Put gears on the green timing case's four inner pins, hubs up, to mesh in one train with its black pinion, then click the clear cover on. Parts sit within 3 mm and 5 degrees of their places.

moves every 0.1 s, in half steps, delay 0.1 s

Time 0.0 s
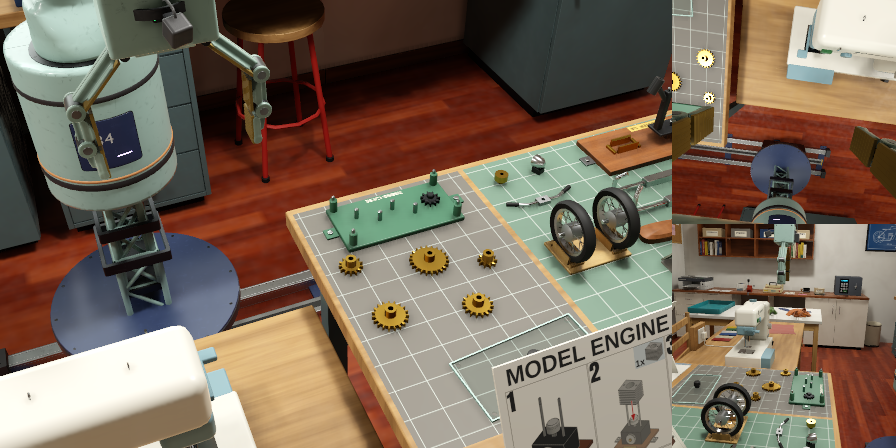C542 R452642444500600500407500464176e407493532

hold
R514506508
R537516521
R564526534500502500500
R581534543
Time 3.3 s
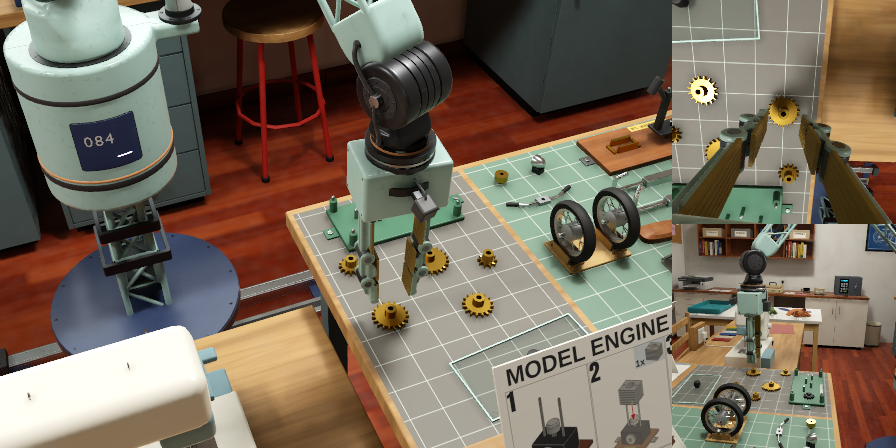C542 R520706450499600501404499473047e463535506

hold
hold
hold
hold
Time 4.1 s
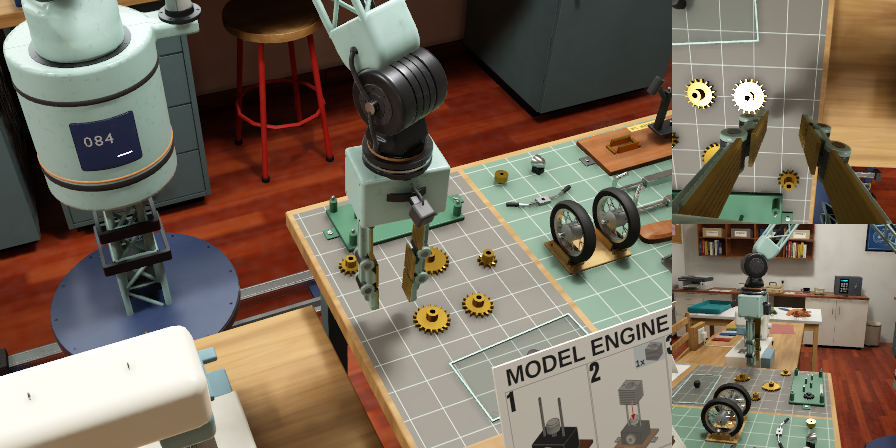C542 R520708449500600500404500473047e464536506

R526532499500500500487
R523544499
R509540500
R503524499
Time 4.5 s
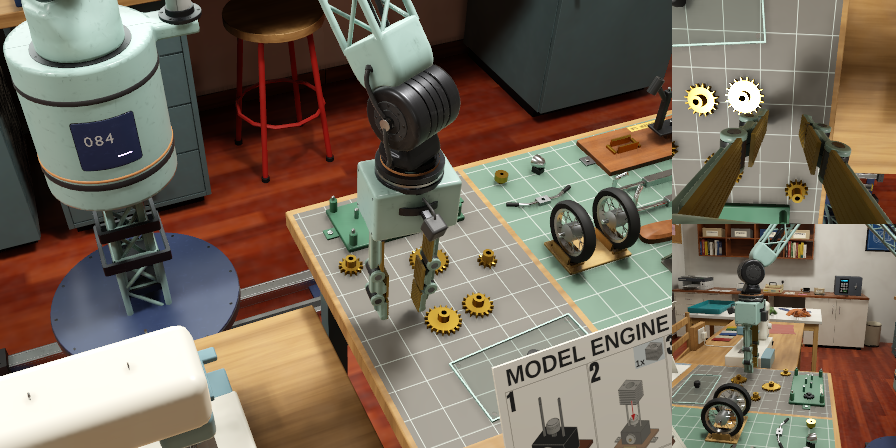C542 R524714449499600500404499473042e467541504

R500510500
hold
R499500502500500500479
R500500500
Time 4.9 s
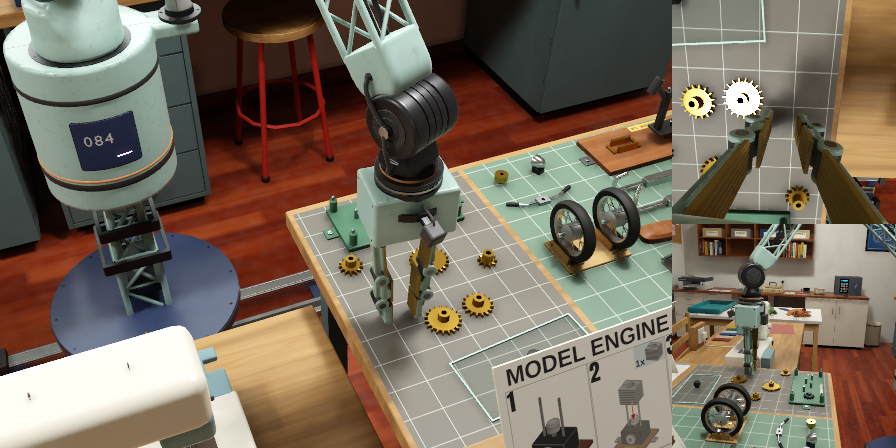C542 R524716449500600500404500473031e468543503

R500500500
hold
R501496503
R502474508
R506448522500502500500
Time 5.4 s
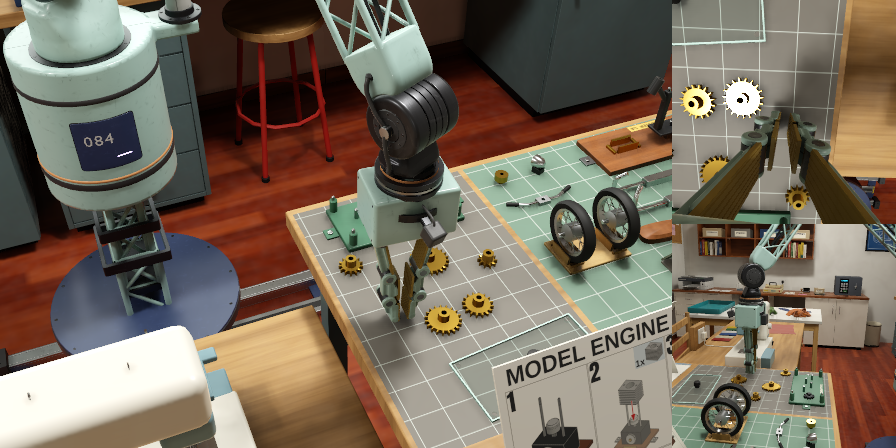C542 R524716449500600500404500473013e468543503

R513440554
R522452583500502500500
R527476603502504501500
R528490610502504501500
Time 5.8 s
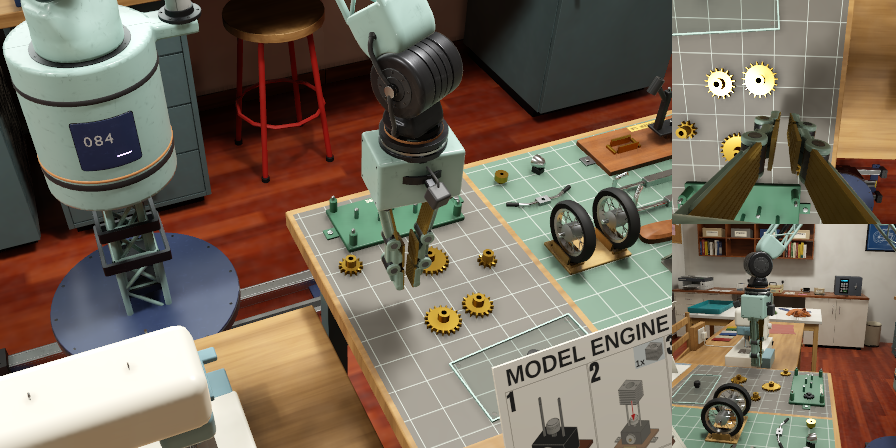C542 R527706459501600499403500474013e467534512

R529500611
R528500610502502501500
R525502602
R524506592504504500500
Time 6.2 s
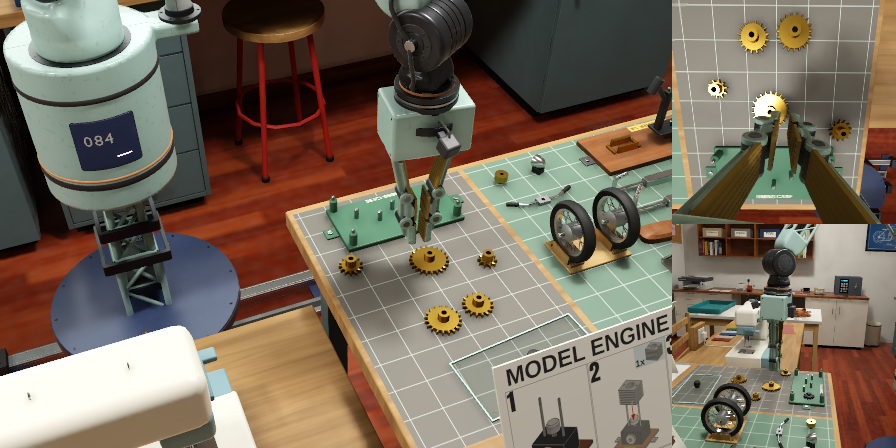C542 R533705482500600498403500476013e472528526

R517512567
R511516541
R505512516
R502504505
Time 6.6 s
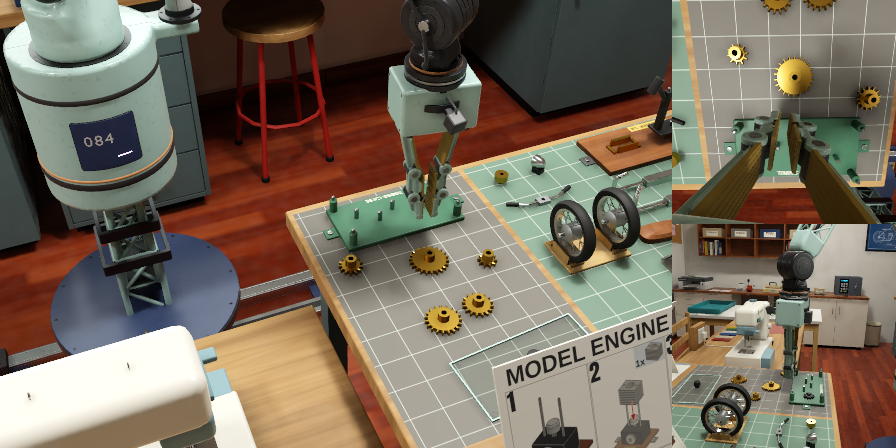C542 R536707497500600499402500478013e476527534

hold
hold
R501494478500500500534
R504488452
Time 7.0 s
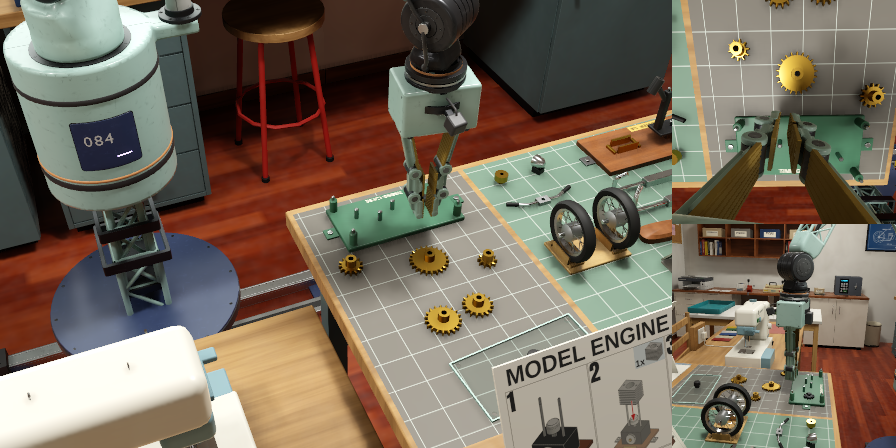C542 R537707497500600500402500478013e476528534

R506488425
R506494412
R508498401
R509500399
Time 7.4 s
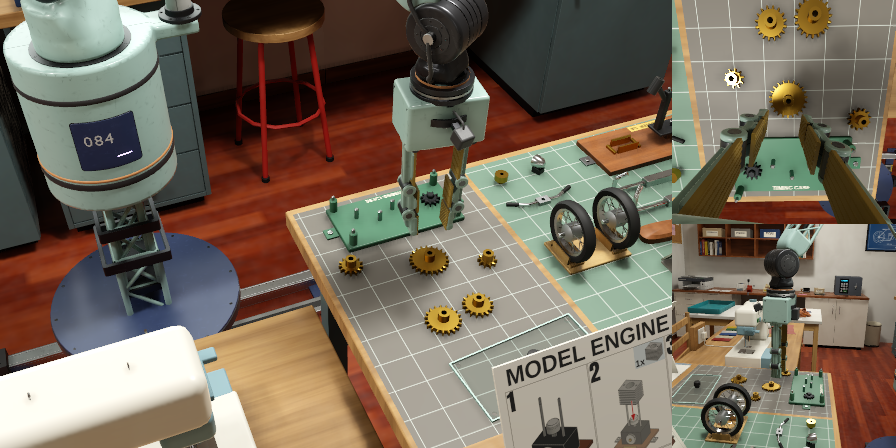C542 R538705484500600500402500478047e475530526

R507502398
R508502401
R507504403
R508508413
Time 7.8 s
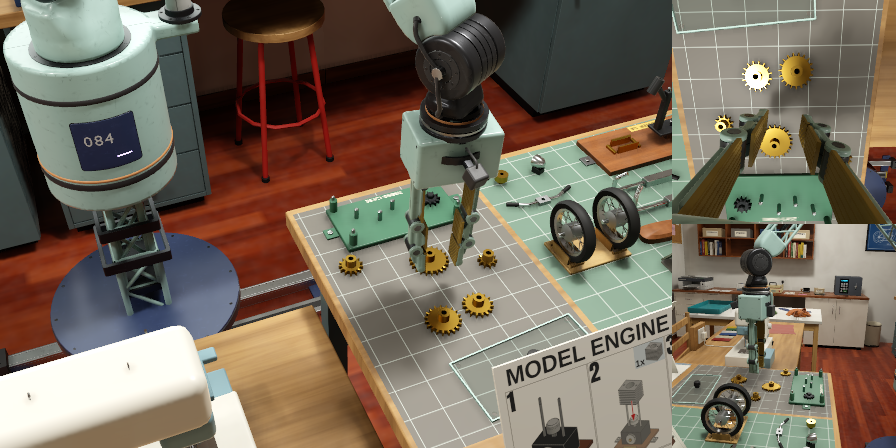C542 R539705463499600501402500478047e474538515

R505512434
R504514456
R500510479
R499504493
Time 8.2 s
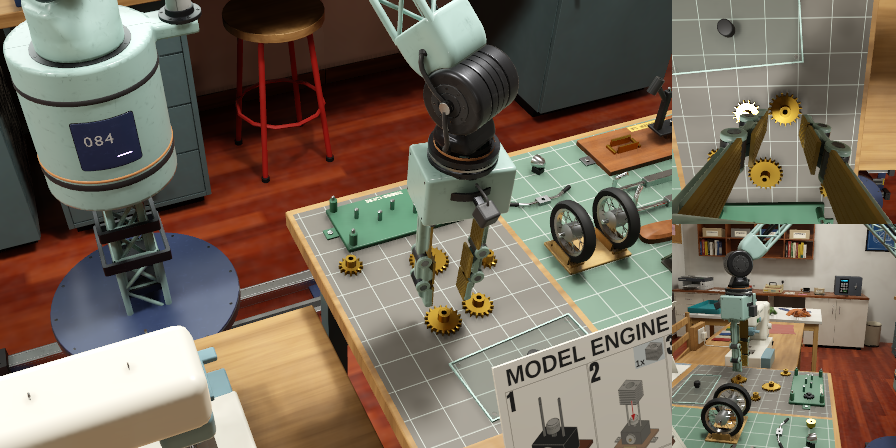C542 R540707448499600502402500478047e474545506

hold
R502500501
hold
hold
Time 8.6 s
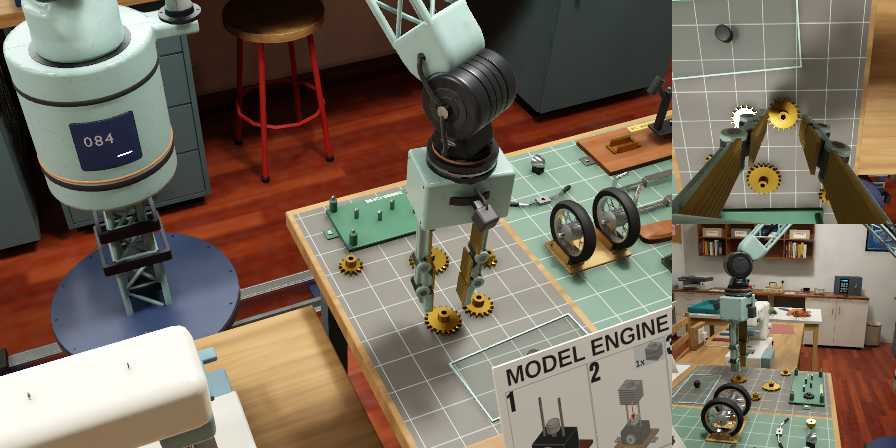C542 R540708447500600500402500478047e474545506

R500520500500500500483
R502540501
R503548499
R500538500
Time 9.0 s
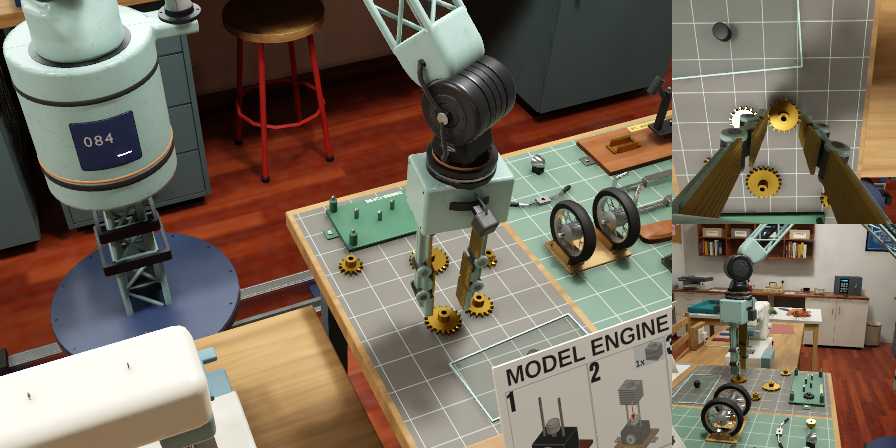C542 R540712447500600500402500478041e475548505

R500518500
R500508500
hold
R500500500500500500483
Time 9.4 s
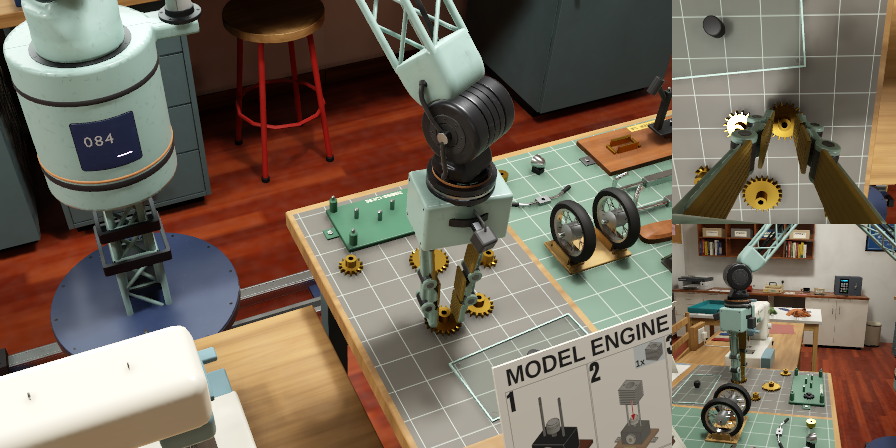C542 R540717447500600500402500478030e477551504

hold
hold
hold
hold
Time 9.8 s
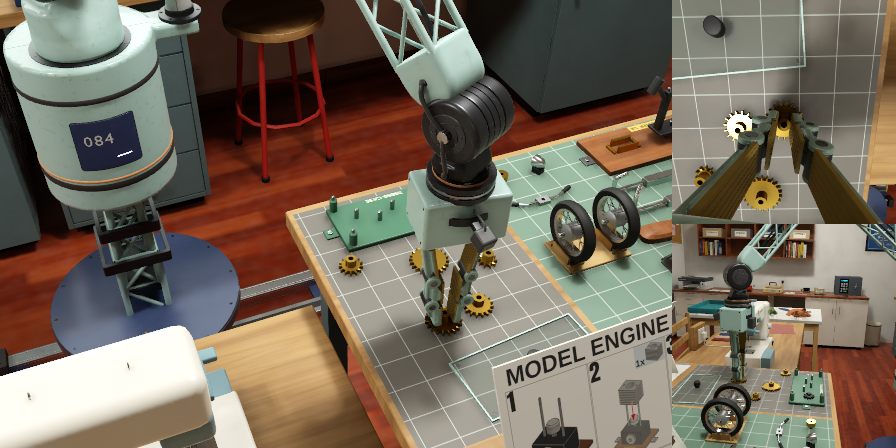C542 R540717447500600500402500478017e477551504

hold
R499496502500500500493
R500472509
R499448522
R495438554500502500500
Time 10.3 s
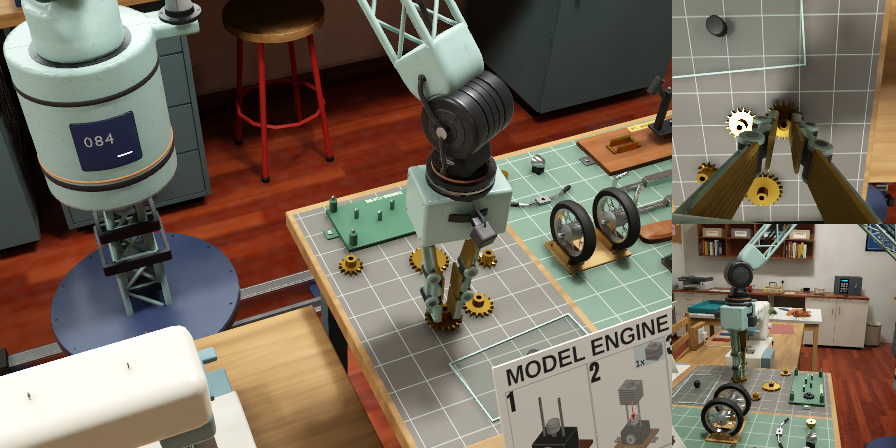C542 R540713448500600500402500478017e476549505

R491452585500504500500
R488472606501506503500
R489486613503506504500
R489498613503506504500
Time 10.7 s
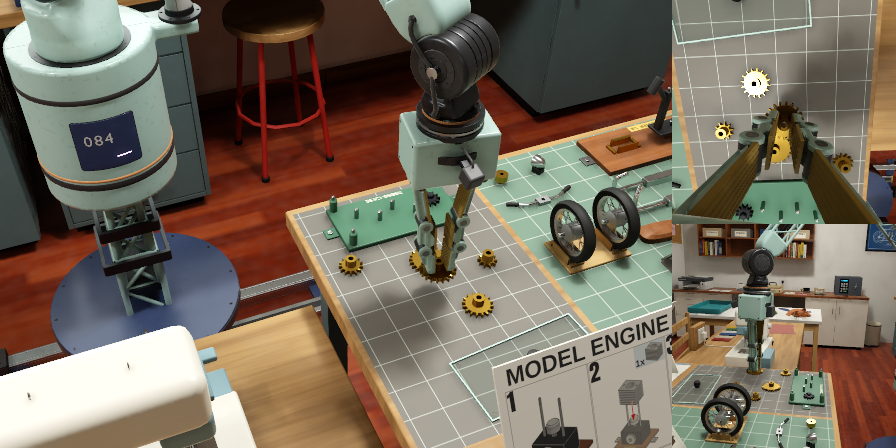C542 R539705467501600498402501482017e473536516

R489500613503504502500
R490502607503504502500
R490506595
R494510568505502503500
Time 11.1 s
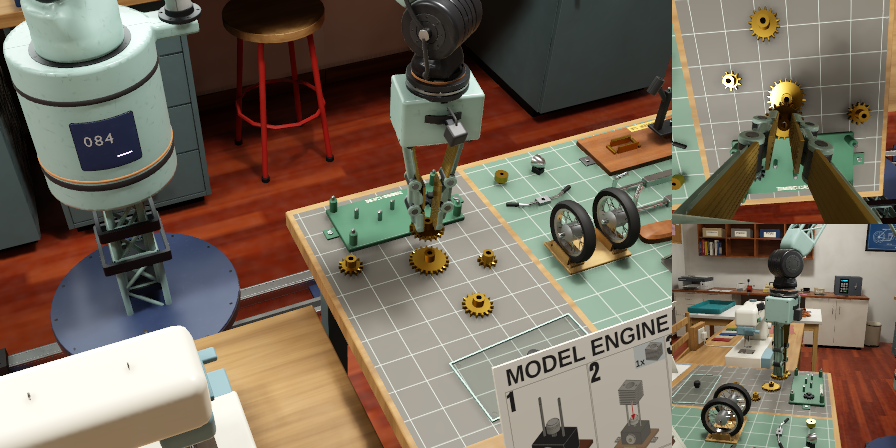C542 R536705489500600498401500485017e474529529

R497512542
R499510518
hold
hold
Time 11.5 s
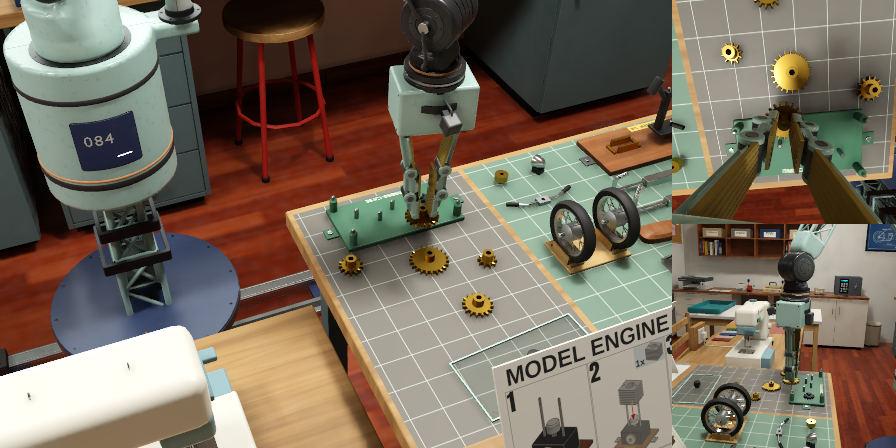C542 R536707498499600500401499485017e476528534

R501498498501500498500
hold
hold
R496500523
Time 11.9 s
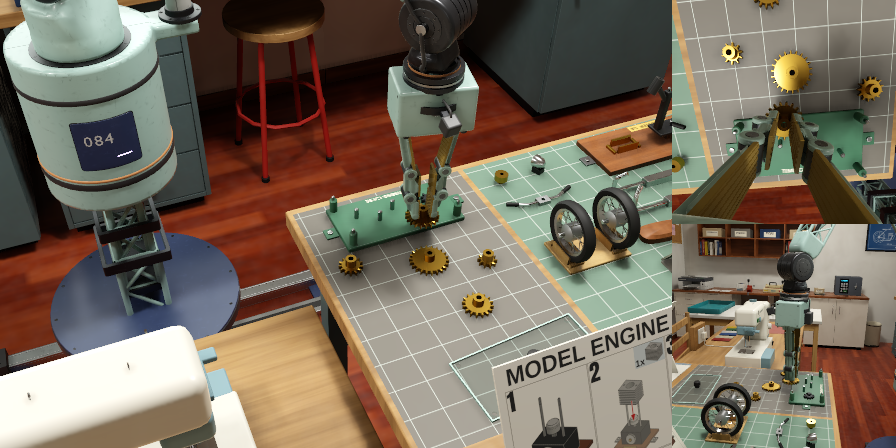C542 R536707497500600500401500485017e476528533

R493502544500502500500
R493500553
R492500546
R496502532
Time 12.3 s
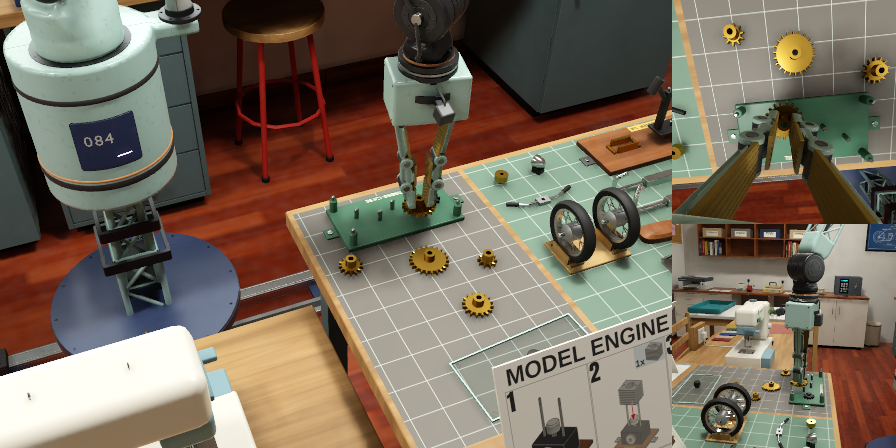C542 R535708506501600499401500486017e476526538

R497504517
R500514504502502501500
R500522500
R500528500500500500500
